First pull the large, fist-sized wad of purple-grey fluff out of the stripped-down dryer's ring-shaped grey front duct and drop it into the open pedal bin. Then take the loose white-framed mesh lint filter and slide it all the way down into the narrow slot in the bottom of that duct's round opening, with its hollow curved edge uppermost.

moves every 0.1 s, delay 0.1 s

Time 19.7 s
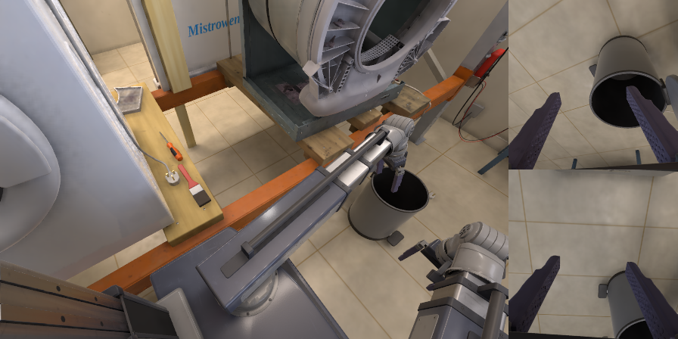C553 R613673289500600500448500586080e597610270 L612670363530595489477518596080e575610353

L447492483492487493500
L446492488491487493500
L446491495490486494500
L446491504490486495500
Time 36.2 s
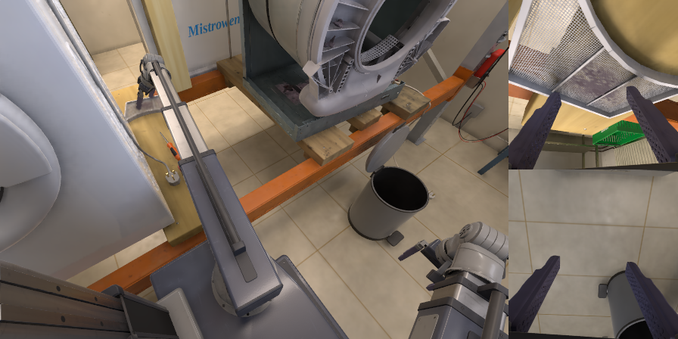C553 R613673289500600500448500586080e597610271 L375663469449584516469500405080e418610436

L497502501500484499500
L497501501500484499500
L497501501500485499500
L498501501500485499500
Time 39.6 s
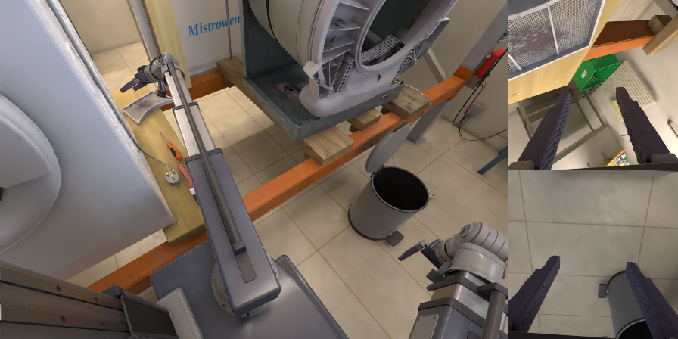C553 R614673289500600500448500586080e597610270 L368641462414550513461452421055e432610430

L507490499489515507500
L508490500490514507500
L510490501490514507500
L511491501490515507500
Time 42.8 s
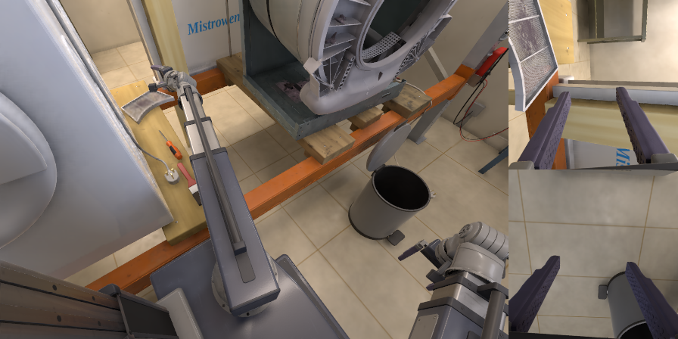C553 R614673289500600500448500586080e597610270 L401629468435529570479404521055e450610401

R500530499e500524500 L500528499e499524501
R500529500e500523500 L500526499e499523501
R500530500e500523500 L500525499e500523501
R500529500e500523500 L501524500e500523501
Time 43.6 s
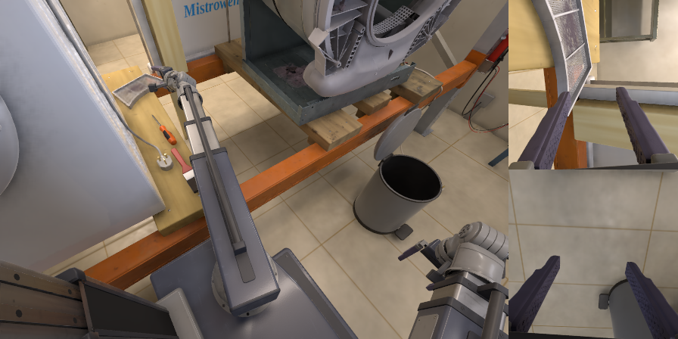C553 R614673289500600500448500586080e597611270 L401630468435531570478405522055e450611401

R500529499e500524500 L500524499e500524500
R500528499e500523500 L500523499e500523500
R500524500e500524500 L501519500e501524500
R500517500e500517500 L501512500e501517500
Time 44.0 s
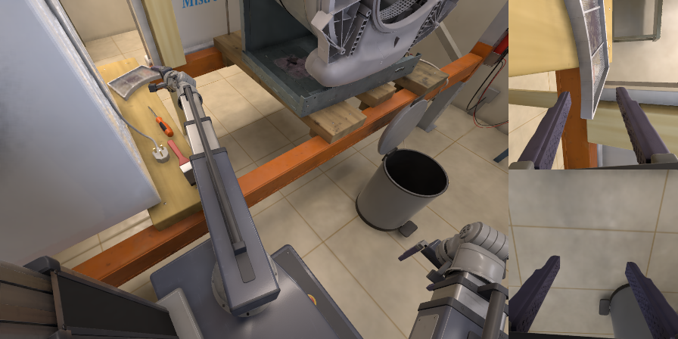C553 R614673289500600500448500586080e597610270 L401630468435531570479405522055e450610401

hold
hold
hold
L500499500
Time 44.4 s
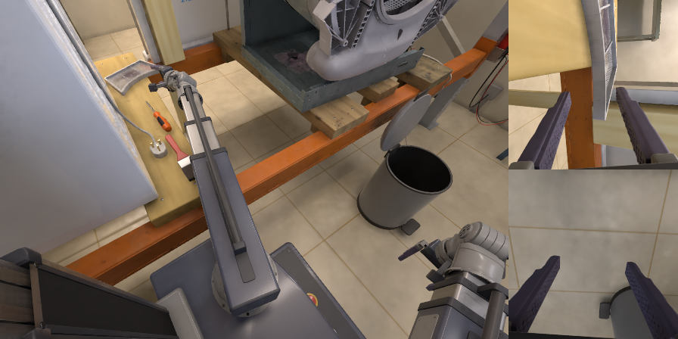C553 R614673289500600500448500586080e597610270 L401629468435529570480404521055e450610401

hold
hold
L498499502
L495499506500499500500
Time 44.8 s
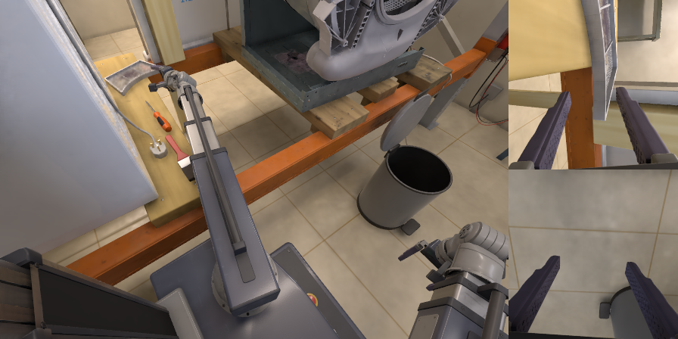C553 R614673289500600500448500586080e597610270 L401629468435530570479404521055e450610401

L491499511
L489498514500499500500
L488498513
L490498511
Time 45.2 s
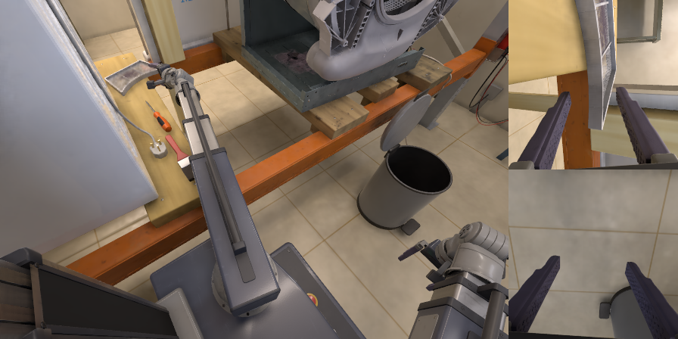C553 R614673289500600500448500586080e597610270 L396629473434530569479404521055e446610407

L492498508
L494498506
hold
hold
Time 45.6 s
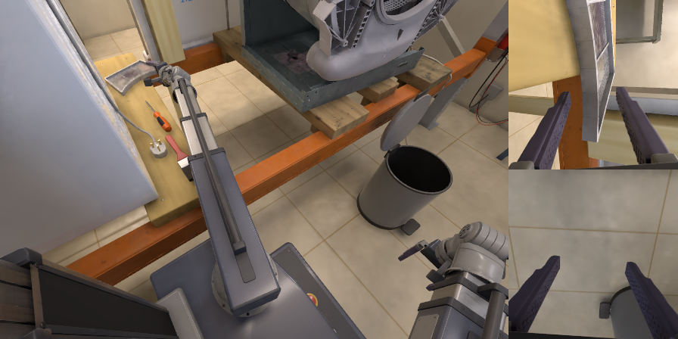C553 R614673289500600500448500586080e597610270 L394629476434530569479404521055e444610410

L500498500500500500494
hold
hold
L501498499
hold
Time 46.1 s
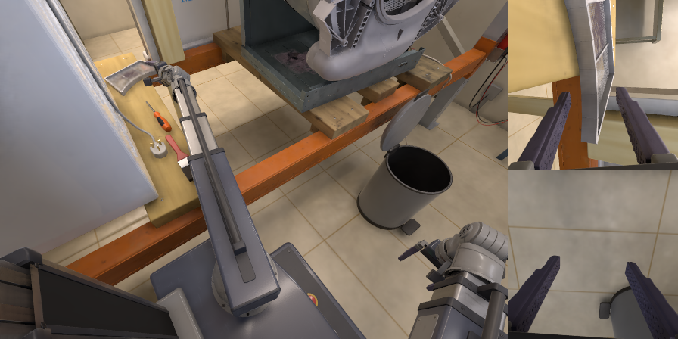C553 R614673289500600500448500586080e597610270 L394629476434530569479404521050e444610410

L501498499500500500494
hold
L500498500500500500494
hold
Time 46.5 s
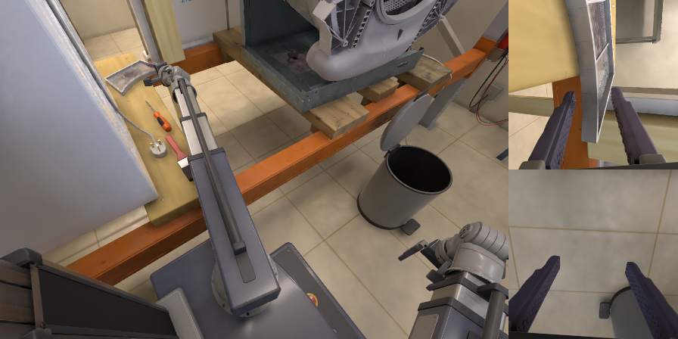C553 R614673289500600500448500586080e597610270 L394629476434530569479404521039e444610410

L500499500500500500494
hold
L501498499500500501494
hold
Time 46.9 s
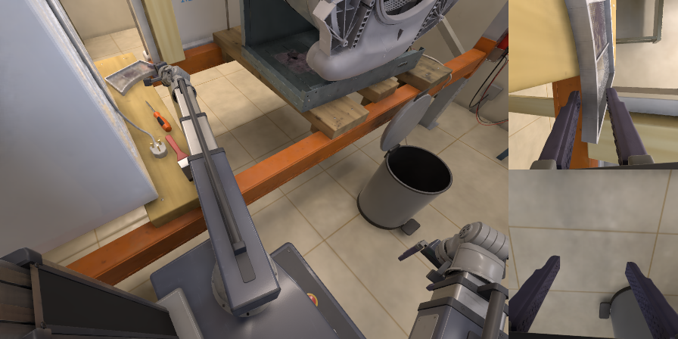C553 R614673289500600500448500586080e597610270 L394629476434530569479405521027e444610410

L501498500500500500494
L500499500
L500499500500500500494
hold
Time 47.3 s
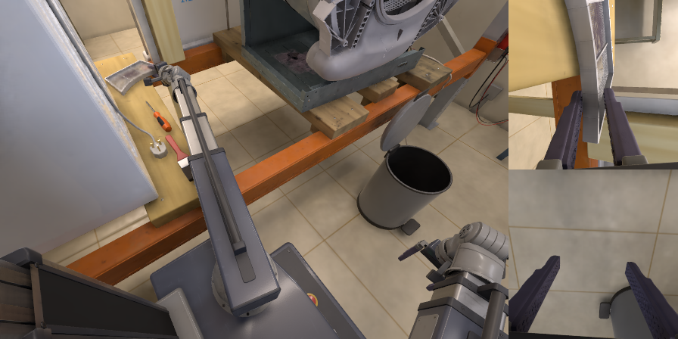C553 R614673289500600500448500586080e597610270 L394629476434529569479404521025e444610410

L499495500502499501500
L498490501503499503500
L498485503505500505504
L498483503506500505504
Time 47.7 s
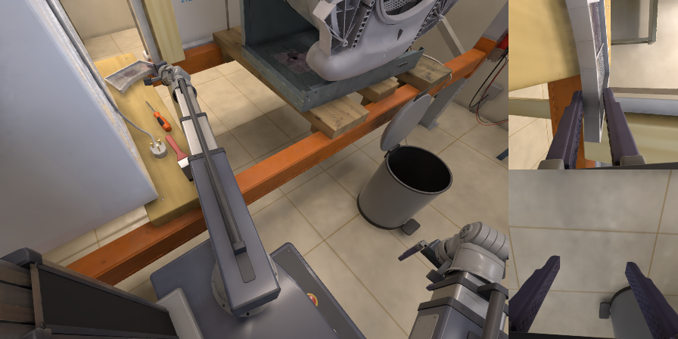C553 R614673289500600500448500586080e597610270 L393626476432525569482403518021e444610410

L499483502505500505504
L499486501504500504504
L500491501
L500495500501500501500
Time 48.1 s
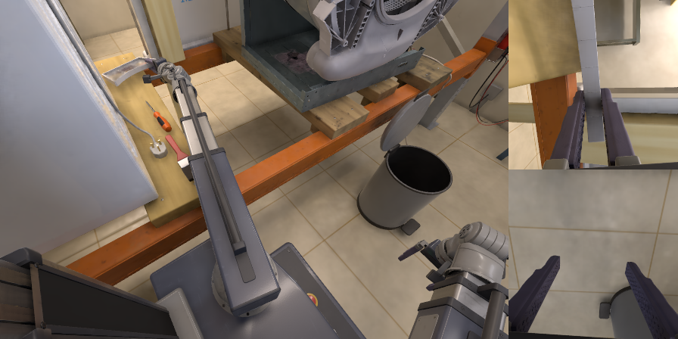C553 R614673289500600500448500586080e597610270 L392621478431517571488401512018e444610410

hold
L501497499500500501500
hold
hold
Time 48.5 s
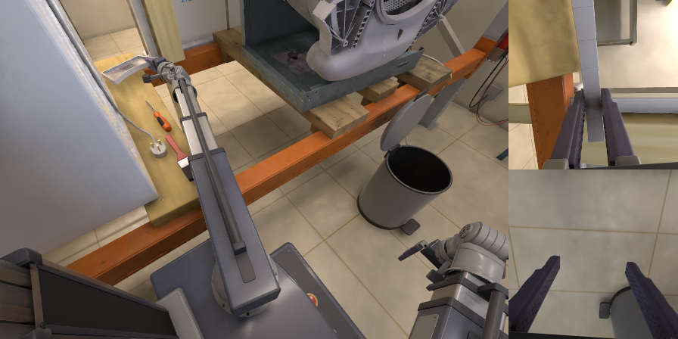C553 R614673289500600500448500586080e597610270 L392621478431516571488401511018e444610410

R501499500 L500497500
R501496500e500496500 L500494500e499496500
R500490500e500491500 L500489500e499491500
R500484499e500485500 L500483499e499485499
R500480499e500481500 L500479499e500481499
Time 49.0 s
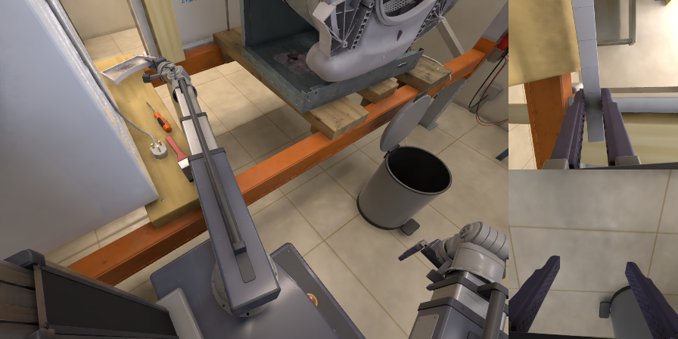C553 R614673289500600500448500586080e597610270 L392620478431516571489401511018e444610410

R501476500e500479500 L501475499e500479499
R500472500e500477500 L501470500e500477499
R500469500e500476500 L501467500e500476499
R500469499e500477500 L501469499e500477499
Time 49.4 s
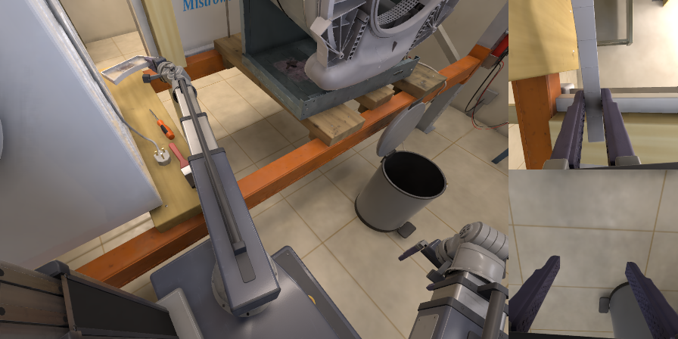C553 R614673289500600500448500586080e597610270 L392620478431515571489401511018e444610410

R501469500e500476500 L501470499e500476499
R501469500e500476500 L500472499e500476499
R500470500e500477500 L500473500e499477500
R500470499e500477500 L500473500e499477500
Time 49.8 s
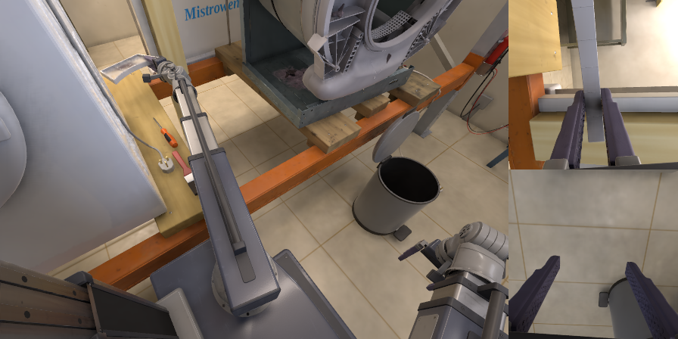C553 R614673289500600500448500586080e597610270 L392619478431514571490401510018e444610410

R500470499e500476500 L501472499e500476500
R501469500e500477500 L501471499e500477499
R501469500e500477500 L501470499e500477499
R501469500e500477500 L500471500e500477500
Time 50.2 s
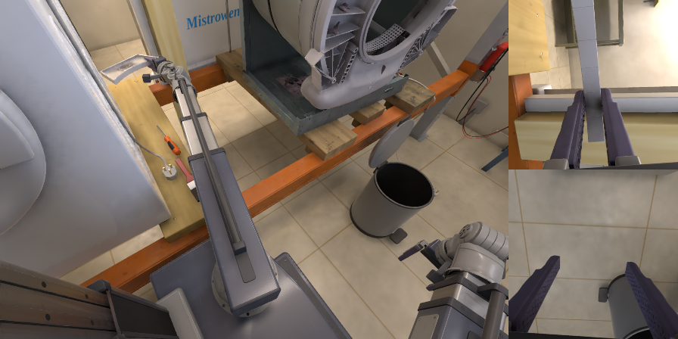C553 R614673289500600500448500586080e597609270 L392619478431514571490401510018e444609410

R500469499e500476500 L501472500e499476500
R500470499e500477500 L501473499e499477500
R500469499e500476500 L501472499e500476499
R501469500e500476500 L500472499e499476499
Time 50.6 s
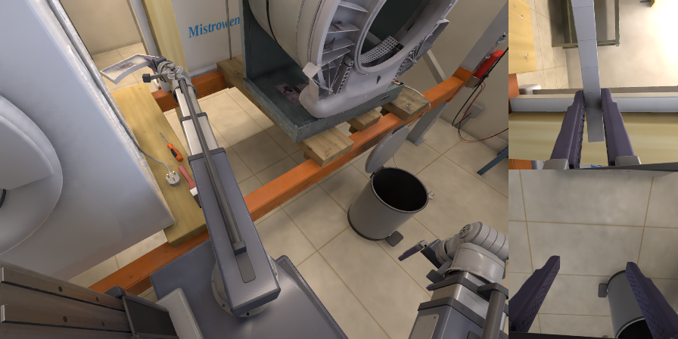C553 R614673289500600500448500586080e597610270 L392620478431514571490401510018e444610410

R501470500e500476500 L500472500e499476500
R501470500e500476500 L500472499e499476500
R500470499e500477500 L501472499e500477499
R500470499e500477500 L501472499e500477499
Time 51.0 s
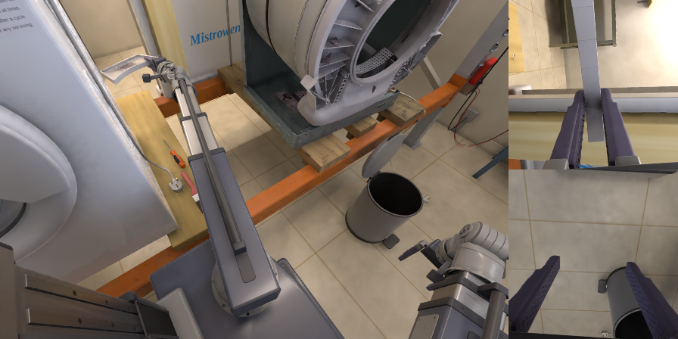C553 R614673289500600500448500586080e597610270 L392620478431515571490401510018e444610410

R500472500e500477500 L501474500e500477500
R501475500e500476500 L501478500e499476500
R501481500e500482500 L501483499e499482500
R501490499e500490500 L501489499e499490499
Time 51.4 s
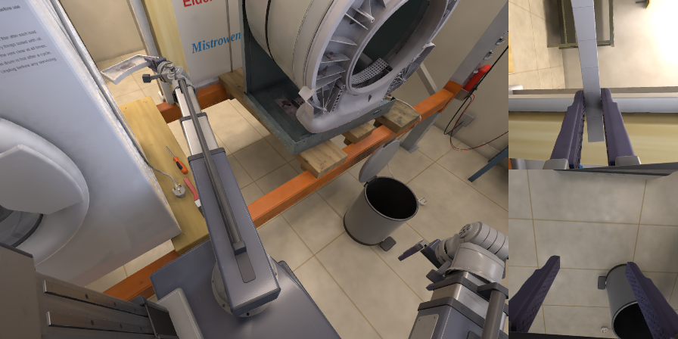C553 R614673289500600500448500586080e597609270 L392621478431516571488401511018e444609410

R500497499
hold
hold
hold
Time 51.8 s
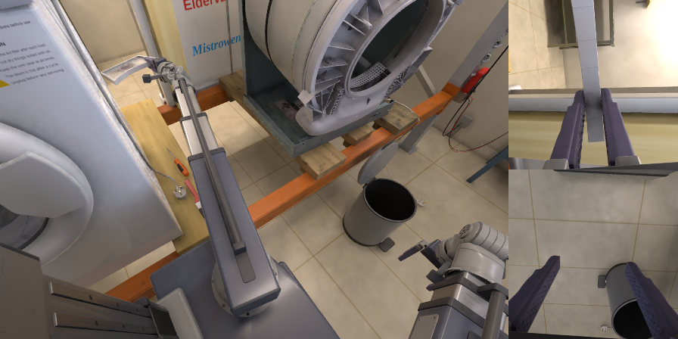C553 R614673289500600500448500586080e597610270 L392620478431516571489401511018e444610410

hold
R501496500e500497500 L500495499e499497500
R501492500e500492500 L500490499e499492500
R501487500e500487500 L501485499e499487500
R500482499e500483500 L501481500e500483500
R500477499e500479500 L501476500e500479500
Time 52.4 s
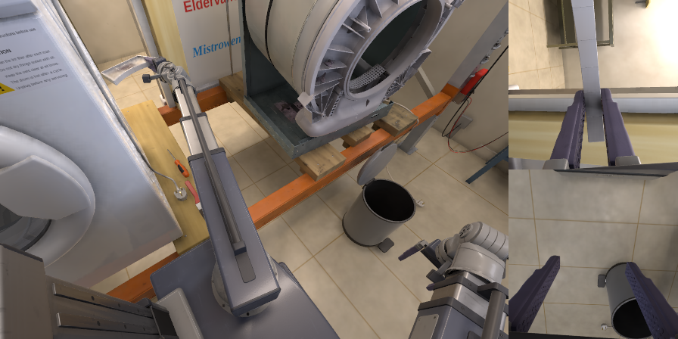C553 R614673289500600500448500586080e597609270 L392620477431516571489401511018e444609410

R500473499e500477500 L501472499e500477499
R501470500e500476500 L501468499e500476499
R501470500e500476500 L501468499e500476499
R501469499e500476500 L501470499e500476499
